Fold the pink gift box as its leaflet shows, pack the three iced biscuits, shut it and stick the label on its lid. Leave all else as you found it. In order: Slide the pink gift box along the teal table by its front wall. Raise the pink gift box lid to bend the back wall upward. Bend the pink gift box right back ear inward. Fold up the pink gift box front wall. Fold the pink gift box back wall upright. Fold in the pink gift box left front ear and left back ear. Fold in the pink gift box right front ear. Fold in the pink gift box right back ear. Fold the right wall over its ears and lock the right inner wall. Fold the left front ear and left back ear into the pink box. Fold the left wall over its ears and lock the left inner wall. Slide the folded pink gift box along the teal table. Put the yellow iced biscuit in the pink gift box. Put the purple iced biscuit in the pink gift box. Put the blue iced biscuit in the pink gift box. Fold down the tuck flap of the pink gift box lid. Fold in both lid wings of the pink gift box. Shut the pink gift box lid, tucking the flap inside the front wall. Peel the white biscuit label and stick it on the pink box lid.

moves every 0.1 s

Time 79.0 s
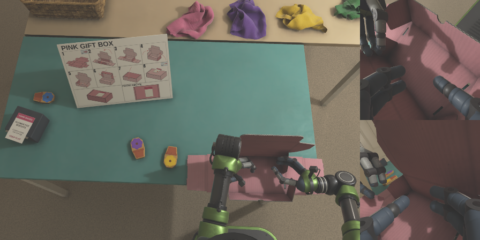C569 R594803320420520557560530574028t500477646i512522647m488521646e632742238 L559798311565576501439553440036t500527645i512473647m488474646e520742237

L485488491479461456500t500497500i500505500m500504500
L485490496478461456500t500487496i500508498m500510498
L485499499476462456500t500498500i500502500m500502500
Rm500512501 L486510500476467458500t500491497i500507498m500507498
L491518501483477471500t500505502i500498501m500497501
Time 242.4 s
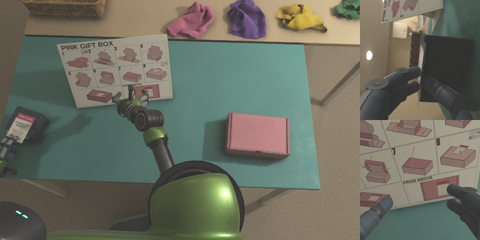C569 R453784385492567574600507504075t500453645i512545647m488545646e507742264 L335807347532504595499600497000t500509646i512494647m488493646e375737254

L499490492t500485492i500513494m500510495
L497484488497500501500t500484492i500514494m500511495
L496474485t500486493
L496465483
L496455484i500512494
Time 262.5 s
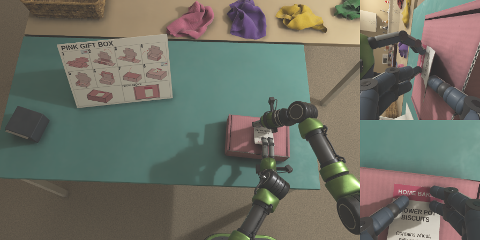C569 R585802362502598522599495510028t500476646i512522647m488520647e625727271 L582797340510534593504594465021t500520646i512482647m488482646e528742225

hold
hold
R499503499m500501500 L500500500497500501500t500501500
R499505498t500499500 L500499500494500501500
R499507498 L500499501490500501500
R499508498 L500500502488500501500
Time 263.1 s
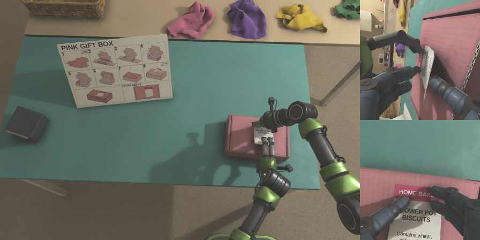C569 R585803362502598522599496510028t500477646i512522647m488522646e625727271 L582797340509540591503592460022t500520646i512482647m488482646e529742226

R500508498 L500501503486500502500t500500499
R500508498 L500501503486500502500
Rt500497501 L500501501486500502500
L500501499487500501500
Rt500496501 L500500498489500501500
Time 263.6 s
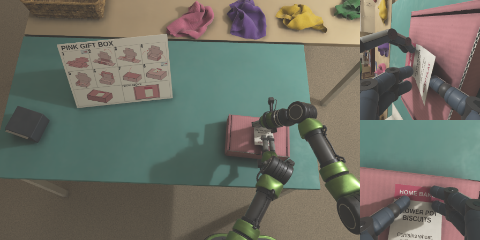C569 R585803362502598522599496510028t500478645i512522647m488523646e624726271 L582798341508557582501582443022t500520645i512482647m488482646e533742232

Rm500498501 L500500496491500501500
R501508498 L499500495494500501500t500500501
L499500494
Rt500496502
Rt500496502
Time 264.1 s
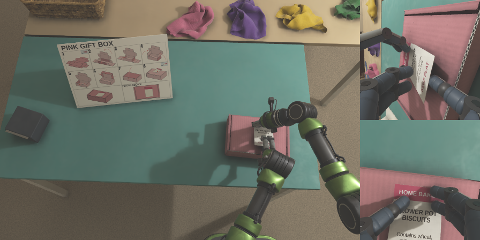C569 R585803362502598522599495510028t500477645i512522647m488522646e624726271 L582799340508564577500577436022t500520646i512482647m488482646e534741235

L499500496t500500499
Lt500499499
hold
Rt500495502m500498501 Lt500499500
hold
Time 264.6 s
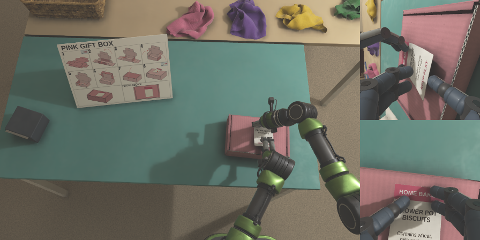C569 R585803362502598522599496510028t500477645i512522647m488523646e624726271 L582799339508564576500577436021t500520645i512482647m488482646e534741234

L500500501
hold
L500500501
hold
hold
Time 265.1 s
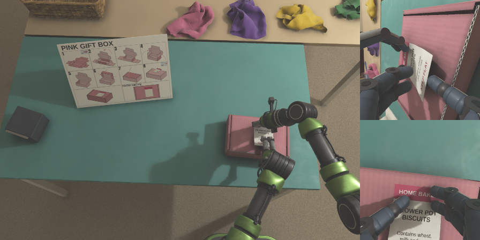C569 R585803362502598522599496510028t500477646i512522647m488522647e624726271 L582799339508564576500577436020t500519645i512482647m488482646e534741234

L499500497
Rt500495501 L498500493
R500508498 L497497486
R500506498m500499501 L495494481
R499501497 L488489476499502500500
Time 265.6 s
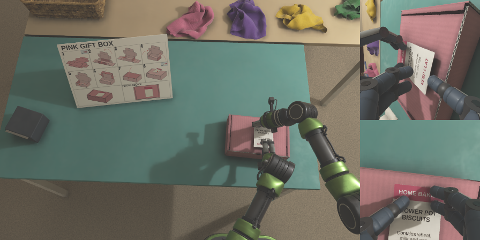C569 R585803362502598522599495510028t500476645i512522647m488522647e624726271 L581798335508564576500577436020t500519645i512482647m488482646e532742231

R499496494 L480486474498504500500
R498496485 L470483477497507500500
R498498476 L462482482497509500500
R498503478t500502500m500501500 L455481490497510500500
R499508486t500504499m500501499 L453482498497510501500
